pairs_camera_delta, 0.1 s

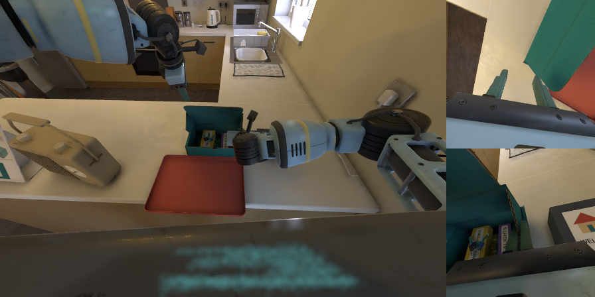R 73 -69 602, 4 -34 94, 100 5 -3, 2. L -132 -204 525, 5 31 95, 13 94 -31, 50. Base. Head -3 49. Camera 524, 0 -66 -75

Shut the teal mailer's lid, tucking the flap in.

R: position x=-1 y=+1 z=+1 rotation rx=-0.6 ry=-0.2 rz=-0.1 grip=+2 | L: position x=+45 y=-6 z=-4 rotation rx=-2.5 ry=+1.4 rz=+10.7 grip=+5 | base forward=+0 left=+0 turn_left=+0.0
